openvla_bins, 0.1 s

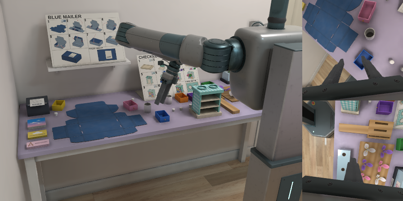R 604 -180 1817, -2 92 39, -31 -38 87, 0. L 47 7 1629, -36 90 23, 39 -8 92, 65. Base. Camera 762, 1 -92 -39

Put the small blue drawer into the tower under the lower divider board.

128 128 128 128 128 128 0 130 131 128 130 149 129 129 128 128 128
